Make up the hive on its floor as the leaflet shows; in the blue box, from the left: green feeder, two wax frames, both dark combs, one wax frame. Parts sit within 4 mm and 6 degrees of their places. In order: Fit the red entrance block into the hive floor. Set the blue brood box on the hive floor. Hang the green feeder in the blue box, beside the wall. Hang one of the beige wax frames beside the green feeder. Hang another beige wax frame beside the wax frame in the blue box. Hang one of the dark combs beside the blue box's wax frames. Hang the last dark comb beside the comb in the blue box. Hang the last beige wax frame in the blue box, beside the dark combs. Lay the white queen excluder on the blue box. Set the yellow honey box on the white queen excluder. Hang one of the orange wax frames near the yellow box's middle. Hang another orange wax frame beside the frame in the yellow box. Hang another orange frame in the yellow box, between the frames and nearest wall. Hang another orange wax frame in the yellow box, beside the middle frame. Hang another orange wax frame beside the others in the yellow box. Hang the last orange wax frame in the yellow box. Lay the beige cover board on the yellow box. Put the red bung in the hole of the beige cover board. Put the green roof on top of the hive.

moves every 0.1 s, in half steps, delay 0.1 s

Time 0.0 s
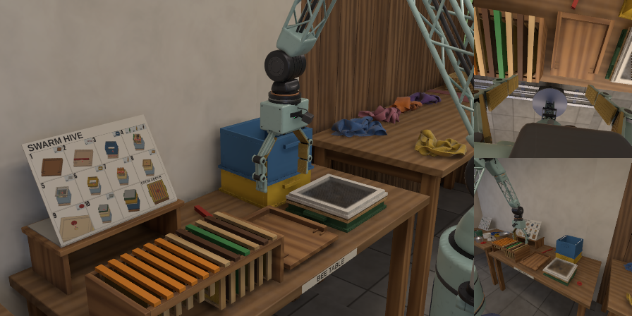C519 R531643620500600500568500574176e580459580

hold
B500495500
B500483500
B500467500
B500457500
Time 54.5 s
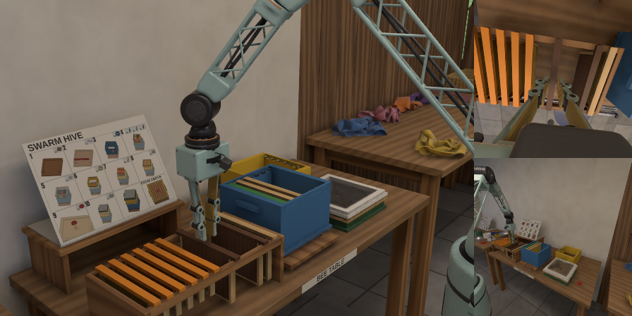C519 R477663586501600500567499574025e554491568

R500518500
R500534500
R500540500
R500530500
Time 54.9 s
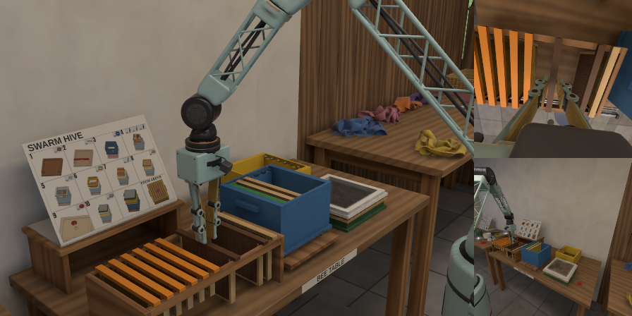C519 R477666586501600500567500574025e552493568

R500516500
hold
hold
R500498500499500502475
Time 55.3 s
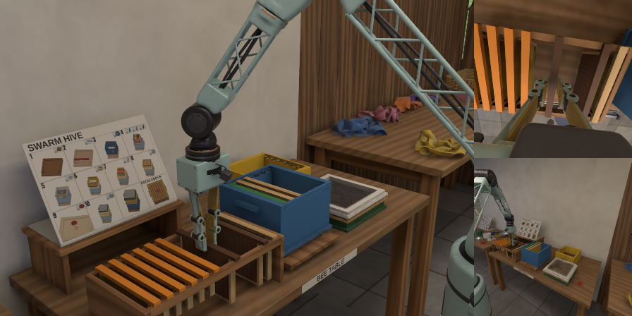C519 R477671586501600500567500574025e550495569

hold
hold
hold
R500500500
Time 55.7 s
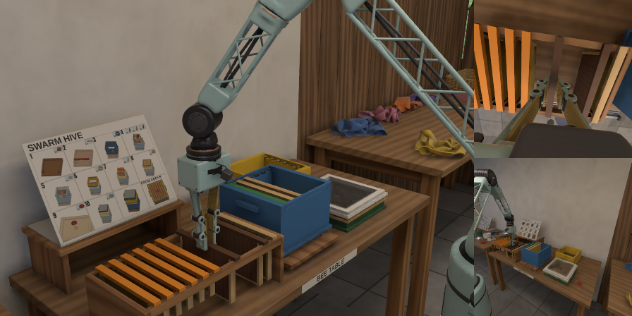C519 R477670586500600499567501574019e550495569

hold
hold
R500482500
R500460500
R500426500
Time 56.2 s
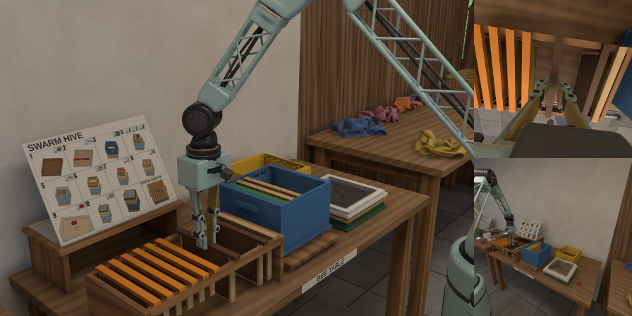C519 R477669586500600499567501574019e551494569

R499404502
R500388500
R502384501
R504390509
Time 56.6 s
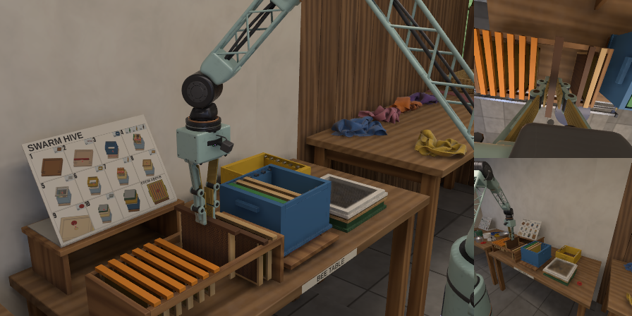C519 R477649586499600500567501574019e561486566

R513398523
R534424552
R552448577
R562464593
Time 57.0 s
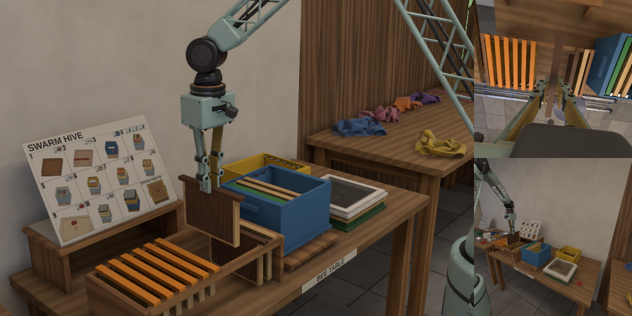C519 R482630593499600500567501574019e573477566

R563464594
R563466594
R563470594
R565474595
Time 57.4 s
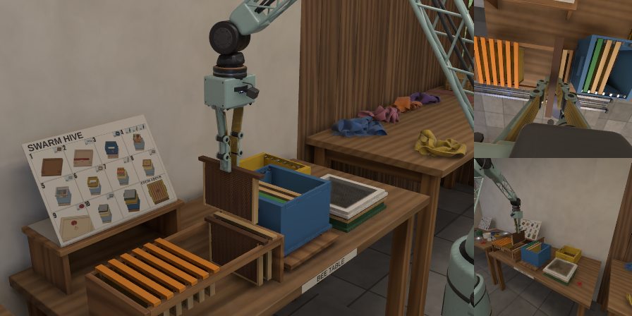C519 R495623613498600498567502574019e584473574

R565476595
R564484597
R564486597
R566494598
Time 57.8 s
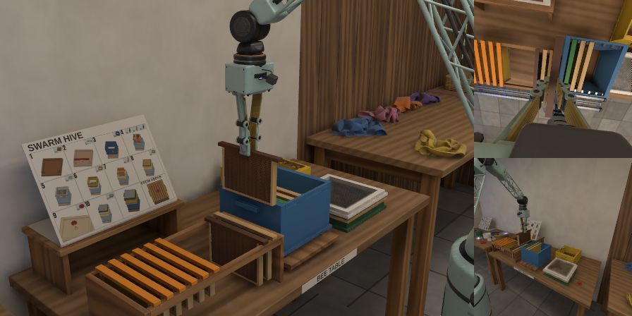C519 R506619630499600498567502574019e593470581

R566498598
R566504598
R563504596
R556504586
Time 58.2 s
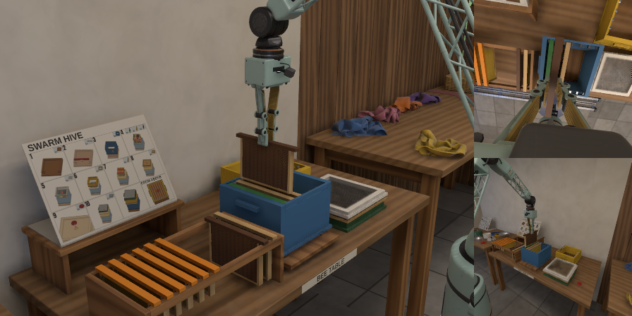C519 R520618650499600498567503574019e599470589

R547502570
R533500549
R520500531
R508500515
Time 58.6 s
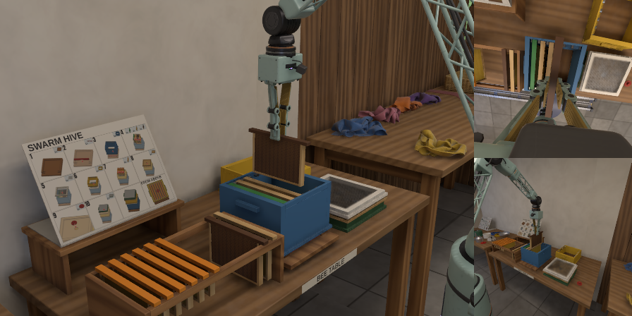C519 R531619665499600498567502574019e602471596

hold
hold
hold
R500516500
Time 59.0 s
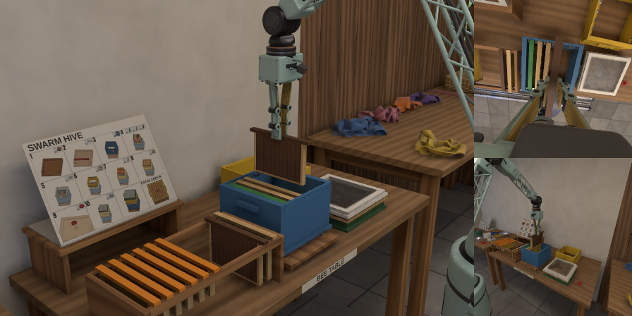C519 R531619666500600500567500574019e602471597

R500536500
R500564500
R500582500
R500596500
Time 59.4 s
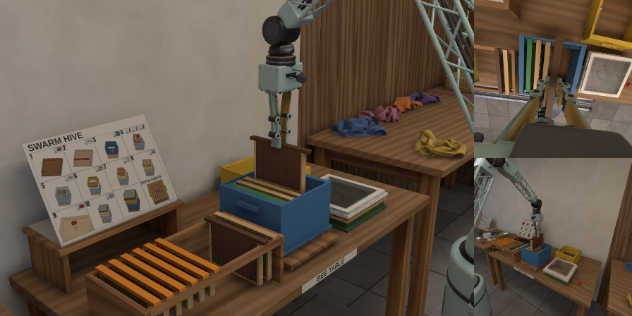C519 R531628666500600499567501574019e600473599

R501602498
R501596498
R500586500
R500566500
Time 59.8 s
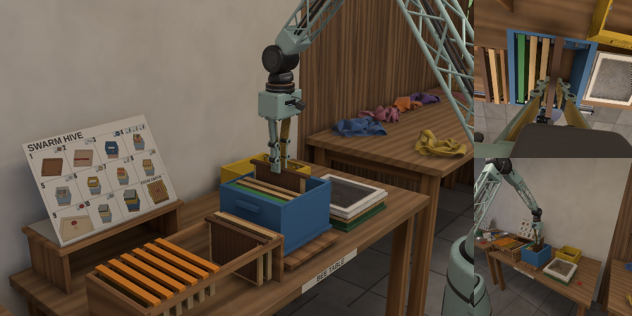C519 R531649666500600499567501574019e592480607

R500550500
R501534498
R500524500
R500512500
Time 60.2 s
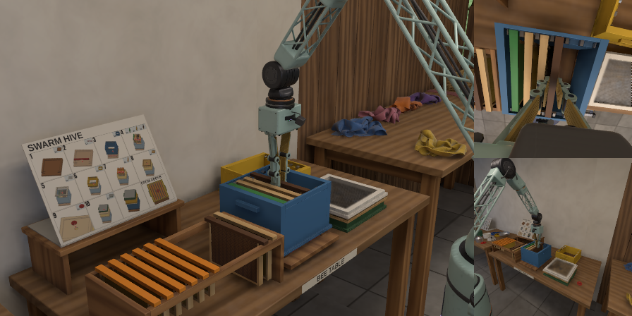C519 R531658666500600499567501574019e587485612

hold
hold
hold
R500500500501500498510
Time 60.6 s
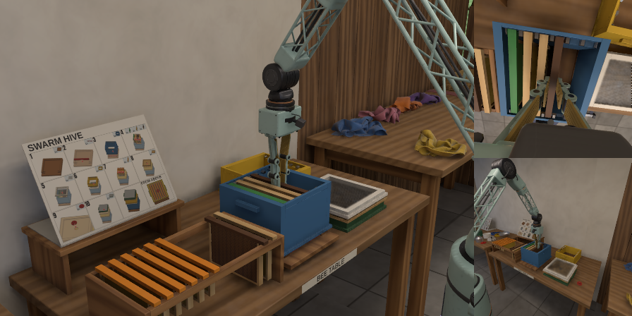C519 R531660666500600499567501574019e586486613

R500500500501500498506
hold
hold
hold
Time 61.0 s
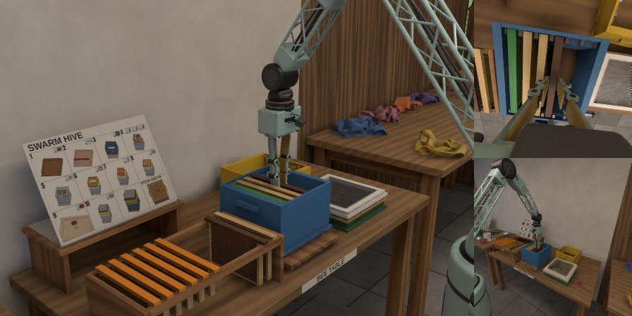C519 R531660666500600500567500574025e586486613

hold
R498498499
R498486499
R498470495
R486456475
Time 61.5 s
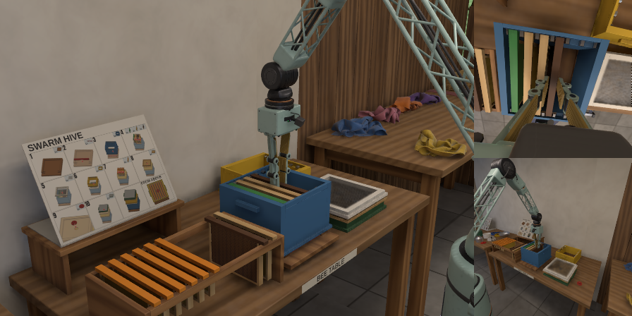C519 R531658666501600500567500574025e586485612

R470454450
R455458427
R450466415
R446476409
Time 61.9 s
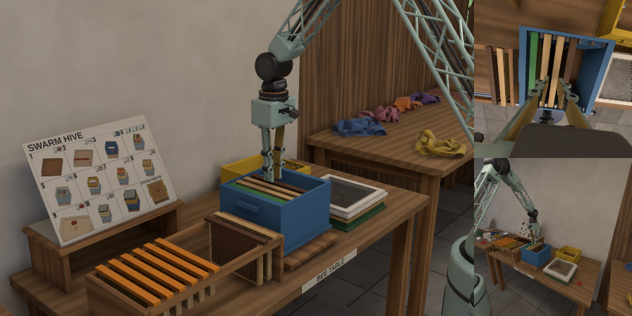C519 R524649655500600501567499574025e587481603

R446488409497500501500
R445504408
R446514406
R447528407
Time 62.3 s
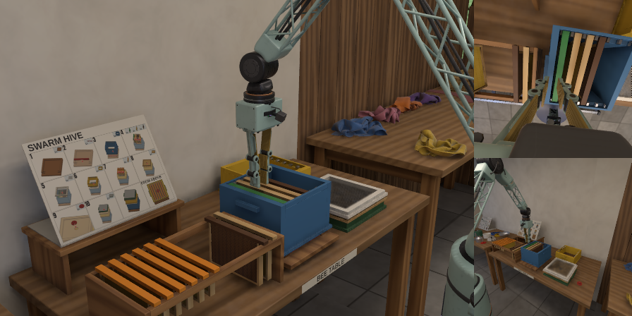C519 R514647639501600501568499574025e583478592

R447536411
R450544415
R453548421
R461546432
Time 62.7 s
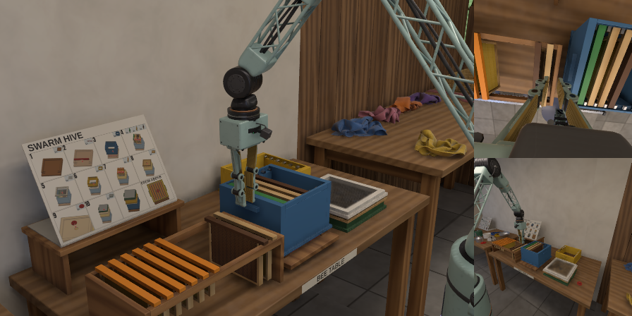C519 R503655618501600501568498574025e574481584

R467540447
R478530464
R487520477
R496510491
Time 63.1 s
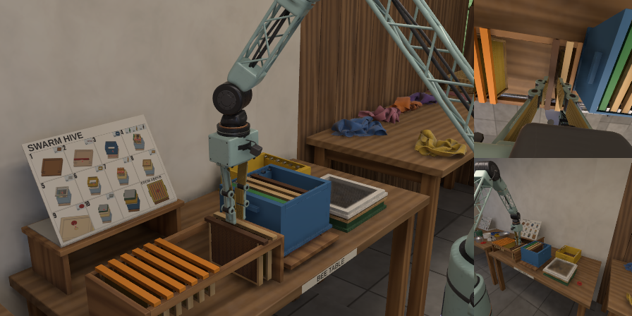C519 R496662608501600501568499574025e565486580

hold
R500500500
hold
R500504500
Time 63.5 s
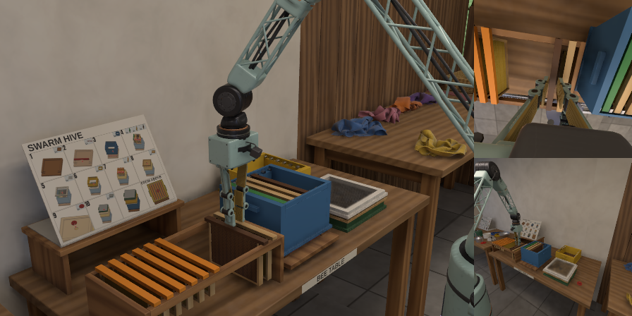C519 R496663607500600500567500574025e564486580

R500518500
R498534499
R498538499
R500530500
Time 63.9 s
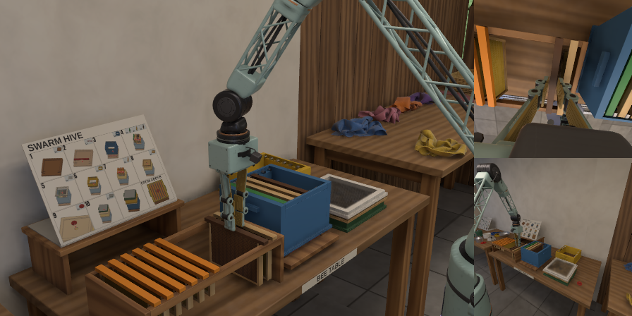C519 R496666607500600500568500574025e562488581

R502516501
hold
R501502498500500500475
R500502500500500500500
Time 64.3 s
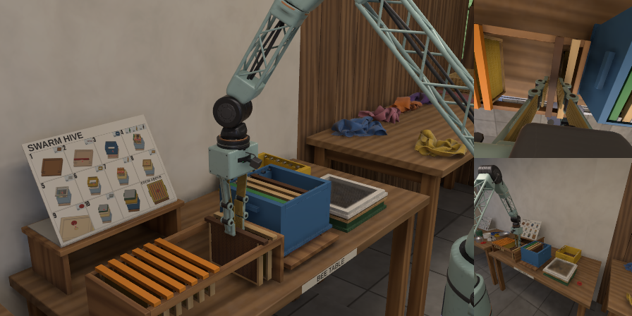C519 R496670607500600500567500574025e560490582

hold
hold
hold
hold
R500482500
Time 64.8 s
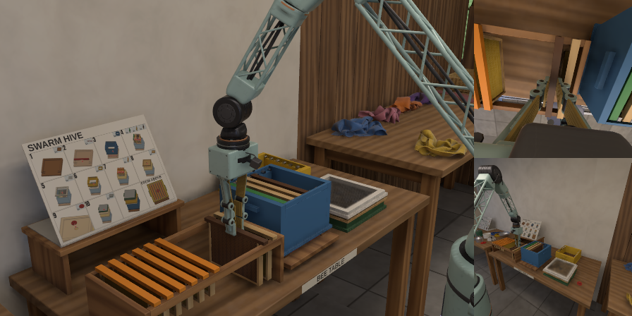C519 R496670607500600500567500574019e560490582

R500462500
R500430500
R500410500
R500392500
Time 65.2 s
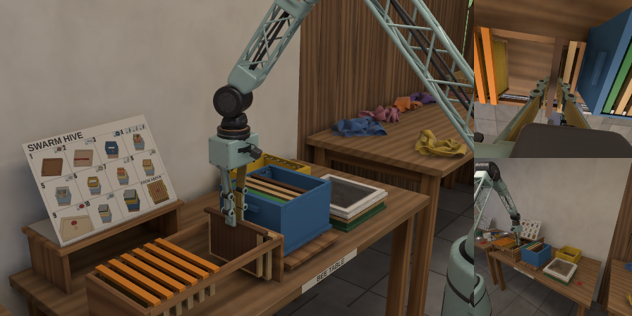C519 R496661607500600500567500574019e564486580

R500386500
R501386503
R506390510
R520406535
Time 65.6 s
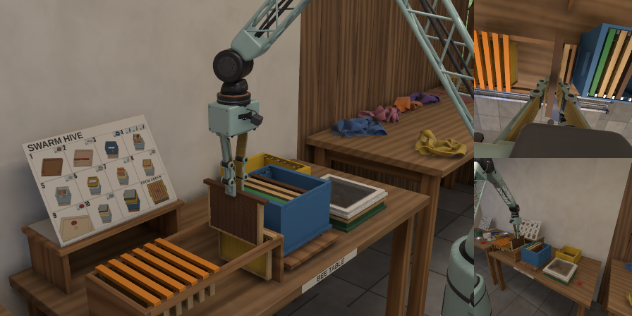C519 R496640607500600500567500574019e578476575

R535422562
R549440582
R555454590
R557466593
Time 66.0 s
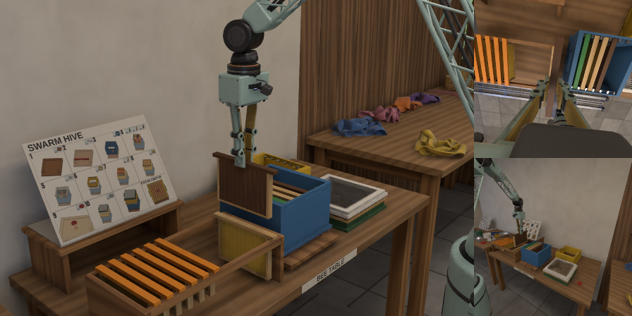C519 R504622620499600499567502574019e590471576

R559474594
R560482597
R559488599
R560492597
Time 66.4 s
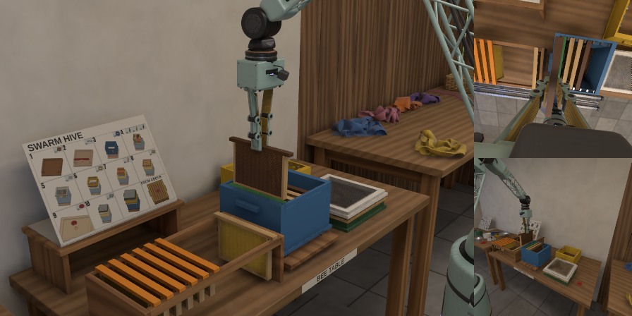C519 R515618637499600498567502574019e598469583

R560496597
R560500597
R558506596
R551510583
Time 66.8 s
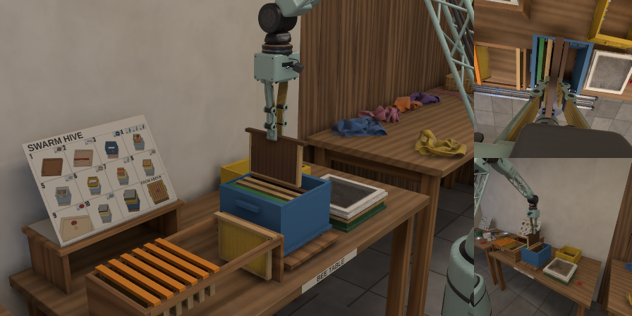C519 R527616657499600498567502574019e603469592

R542512567
R528510546
R518506530
R508504515
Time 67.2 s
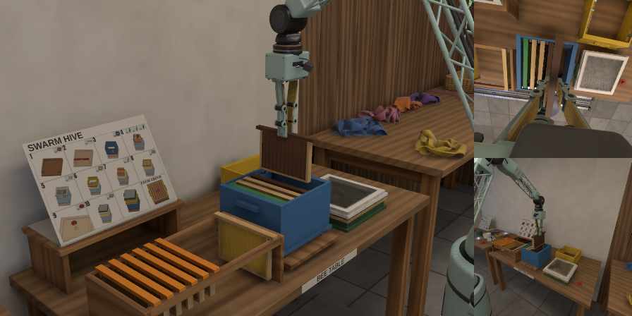C519 R537619672500600498568501574019e605471599

hold
hold
hold
R500514500
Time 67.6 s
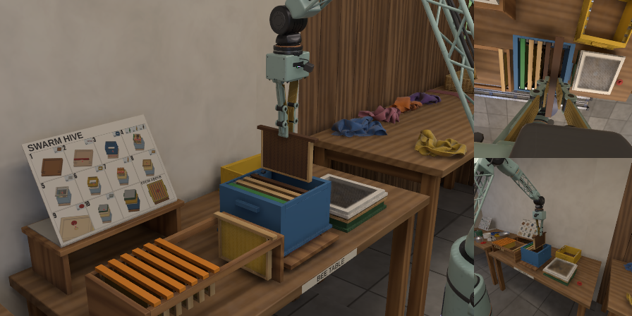C519 R537619673500600500567500574019e605472600

R500534500
R500564500
R500584500
R500598500
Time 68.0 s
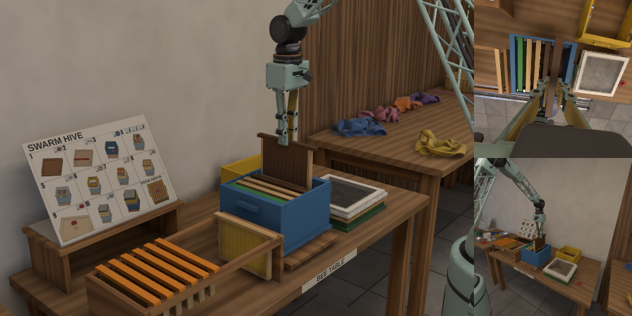C519 R537628673501600499567500574019e602474602

R501602498
R501596498
R500584500
R500566500
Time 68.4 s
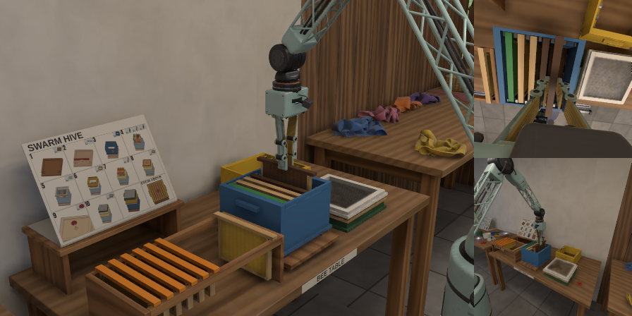C519 R537649673501600499567500574019e595481611

R500550500
R501534498
R501524498
R500512500
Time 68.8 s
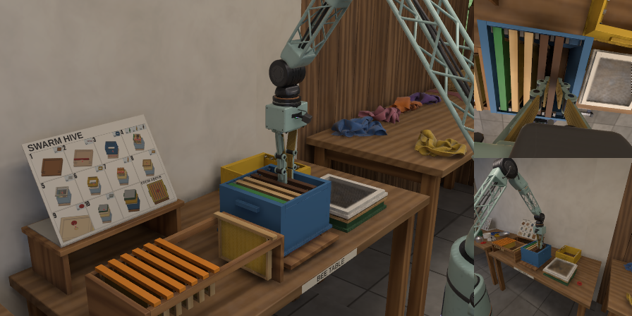C519 R537659673500600500567500574019e590485616

hold
hold
hold
R500500500500500500510
R500502500500500500506
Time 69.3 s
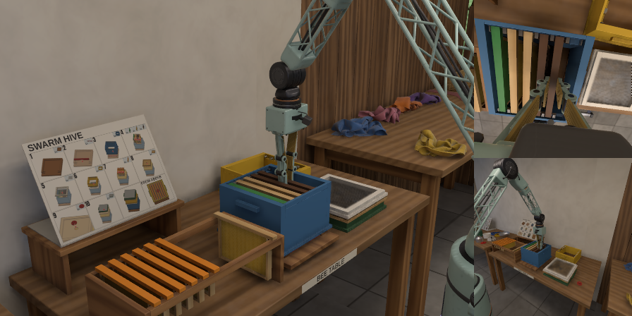C519 R537660673500600500567500574019e589486616

hold
R498502499
R498492499
R498476499
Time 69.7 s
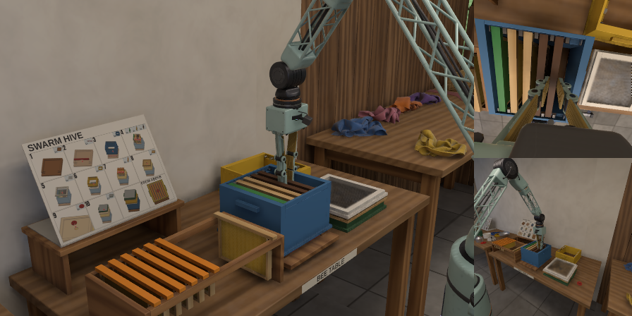C519 R537660673500600500567500574025e589486616

R492460485
R478454461
R460454434
R452458416
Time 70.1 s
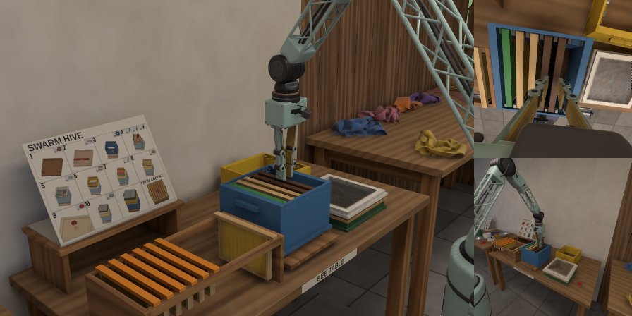C519 R535653670500600500567500574025e591482611

R446470409
R444484405
R442498404497500501500
R445504403
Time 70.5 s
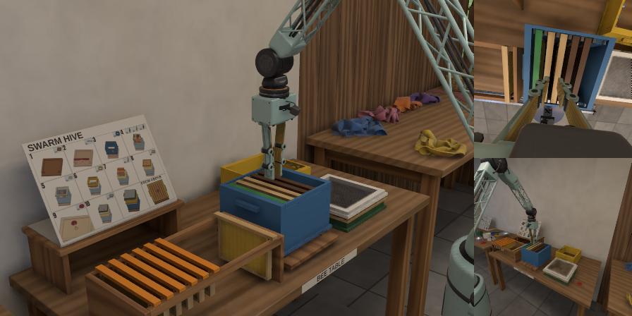C519 R524646651500600501568499574025e588478598

R445512403
R442518404
R445526408
R448536410
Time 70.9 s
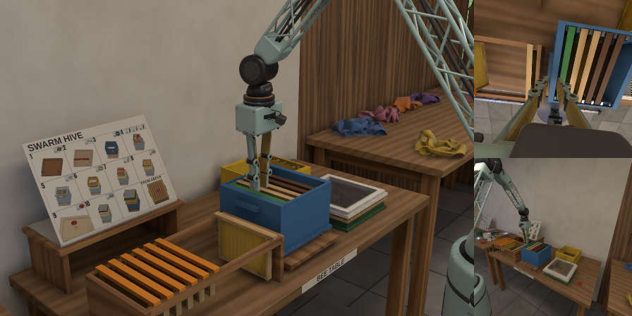C519 R513648632501600501568498574025e582478589

R457548423
R468556445
R481552467
R492540485
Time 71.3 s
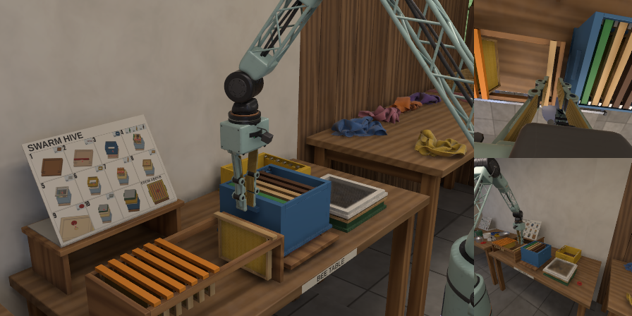C519 R504657616501600501568498574025e572482583

R498524495
hold
hold
R500500500
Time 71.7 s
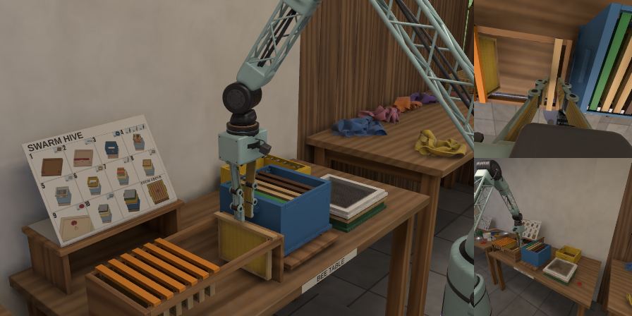C519 R503663614501600500568500574025e568485584

hold
R500508500
R500522500
R500530500
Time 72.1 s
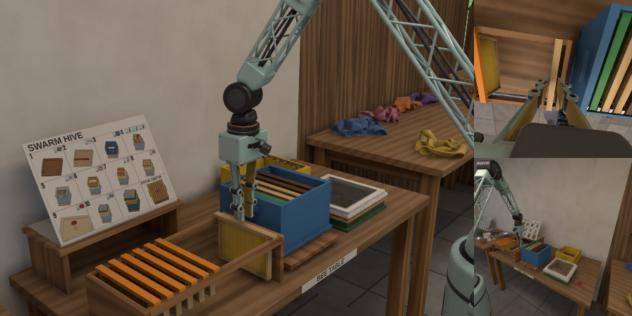C519 R503663614500600500567500574025e568485584

R500528500
R500518500
hold
hold
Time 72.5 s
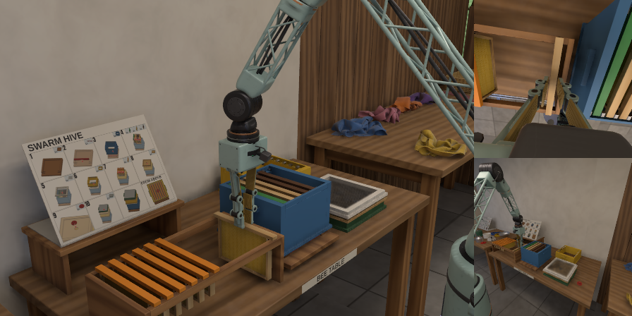C519 R502669614500600500568500574025e565488586

R500498500500500500475
hold
hold
hold
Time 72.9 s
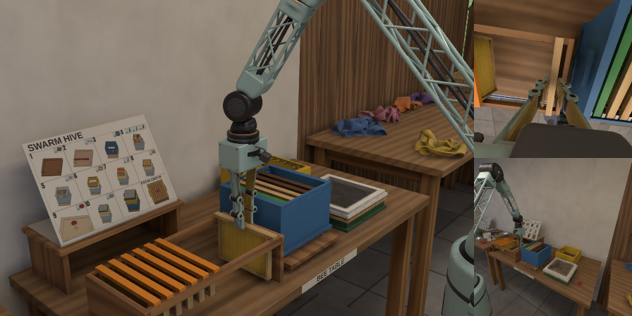C519 R502669614500600500568500574020e564488586

hold
hold
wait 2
R500482500
R500460500
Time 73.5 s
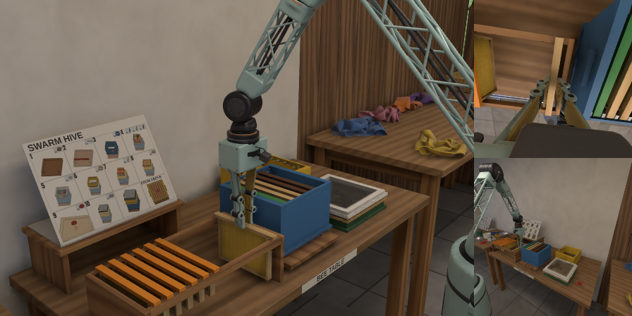C519 R502669614500600500568500574019e564488586

R502428501
R500406500
R500390500
R498386499
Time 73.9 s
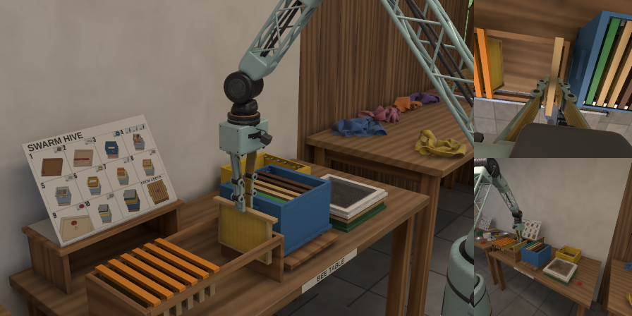C519 R503656614499600500567500574019e573481582

R500386500
R503386504
R515396524
R527410548
